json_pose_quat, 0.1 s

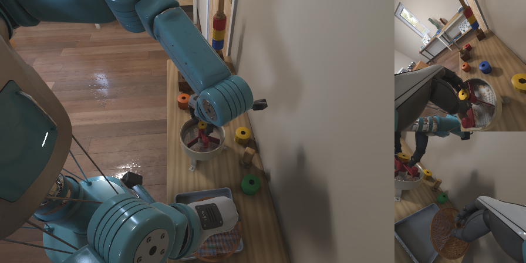R 575 -102 154, 0 0 -100, 90 43 -1, 14, tips 15 32 124, 23 60 125, 6 61 124. L 535 151 138, 0 0 -100, 55 -83 0, 33, tips 15 -23 124, 24 -71 125, 6 -71 125. Base. Camera 562 -191 586, -7 58 -81, 99 11 -1
{"right": {"position": [0.575, -0.102, 0.154], "rotation": [0.001, -0.535, -0.845, 0.002], "gripper": 0.014, "thumb": [0.015, 0.032, 0.124], "index": [0.023, 0.060, 0.125], "middle": [0.006, 0.061, 0.124]}, "left": {"position": [0.535, 0.151, 0.138], "rotation": [0.000, -0.957, -0.289, 0.000], "gripper": 0.033, "thumb": [0.015, -0.023, 0.124], "index": [0.024, -0.071, 0.125], "middle": [0.006, -0.071, 0.125]}, "base": [0.000, 0.000, 0.000]}

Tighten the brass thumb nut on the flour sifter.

{"right": {"position": [0.576, -0.103, 0.154], "gripper": 0.000, "thumb": [0.015, 0.040, 0.122], "index": [0.022, 0.056, 0.124], "middle": [0.006, 0.057, 0.122]}, "left": {"position": [0.535, 0.151, 0.137], "rotation": [0.000, -0.959, -0.285, 0.000], "gripper": 0.024, "thumb": [0.015, -0.029, 0.124], "index": [0.024, -0.064, 0.125], "middle": [0.006, -0.066, 0.125]}}
